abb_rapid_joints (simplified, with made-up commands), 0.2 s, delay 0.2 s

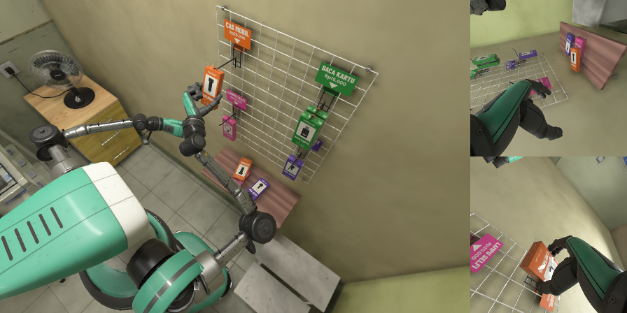R joints 80 13 -51 112 24 -61 -45, 495 111 579, 100 7 7, -6 100 -1, 59, tips 16 7 124, 24 81 125, 6 81 125, -10 43 56, -22 41 51. L joints 101 93 -108 124 106 -18 -93, 488 270 265, 87 3 -50, -4 100 -1, 76, tips 15 -1 125, 23 -92 126, 6 -92 126, -10 -40 66, -21 -39 59. Torso joints 376. Base. Camera 101 -342 1131, 40 34 -85, 66 -75 1
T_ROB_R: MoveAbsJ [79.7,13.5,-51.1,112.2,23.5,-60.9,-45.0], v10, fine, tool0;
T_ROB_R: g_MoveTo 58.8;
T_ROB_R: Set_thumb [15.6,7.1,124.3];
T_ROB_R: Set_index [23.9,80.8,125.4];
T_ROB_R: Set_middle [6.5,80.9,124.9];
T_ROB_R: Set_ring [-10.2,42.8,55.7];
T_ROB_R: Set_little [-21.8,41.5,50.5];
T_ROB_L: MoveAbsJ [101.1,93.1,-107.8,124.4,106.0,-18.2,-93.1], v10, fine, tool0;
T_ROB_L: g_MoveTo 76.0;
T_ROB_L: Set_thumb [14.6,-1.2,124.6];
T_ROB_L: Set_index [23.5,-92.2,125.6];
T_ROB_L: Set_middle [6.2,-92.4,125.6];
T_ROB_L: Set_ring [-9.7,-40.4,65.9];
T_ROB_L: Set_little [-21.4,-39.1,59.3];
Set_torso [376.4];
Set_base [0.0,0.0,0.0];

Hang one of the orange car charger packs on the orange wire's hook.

T_ROB_R: MoveAbsJ [76.8,14.8,-52.9,110.6,18.4,-53.5,-46.4], v80, fine, tool0;
T_ROB_R: g_MoveTo 43.8;
T_ROB_R: Set_thumb [15.7,19.0,123.7];
T_ROB_R: Set_index [23.4,74.5,124.5];
T_ROB_R: Set_middle [6.3,75.4,124.1];
T_ROB_R: Set_ring [-10.4,43.1,55.3];
T_ROB_R: Set_little [-21.4,41.4,50.6];
T_ROB_L: MoveAbsJ [101.1,93.1,-107.8,124.4,106.0,-18.2,-93.2], v10, fine, tool0;
T_ROB_L: g_MoveTo 76.2;
T_ROB_L: Set_thumb [14.9,-1.6,124.5];
T_ROB_L: Set_index [23.4,-92.0,125.6];
T_ROB_L: Set_middle [6.1,-93.2,125.6];
T_ROB_L: Set_ring [-9.8,-40.7,65.4];
T_ROB_L: Set_little [-21.5,-39.3,59.5];
